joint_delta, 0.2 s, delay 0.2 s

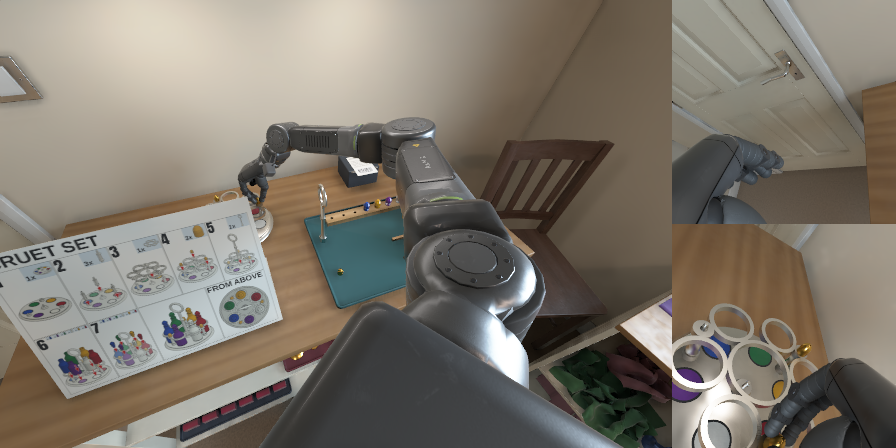R joints 77 60 -88 70 105 -44 -30, 570 -402 91, 0 0 -100, 86 52 0, 5, tips 15 37 124, 24 56 125, 6 58 126, -10 43 56, -22 42 51. L joints 97 29 -46 78 56 -108 33, 567 210 458, 0 0 -100, -100 0 0, 96, tips 15 12 123, 21 -106 124, 4 -106 125, -13 -107 122, -28 -104 102. Torso joints 313. Base. Head -54 46. Camera 53 -67 603, 39 -56 -73, -81 -59 2

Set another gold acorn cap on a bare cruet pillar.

R499497509491515485471504t500497500i500502500m500501500r500500500l500500500 B500500500
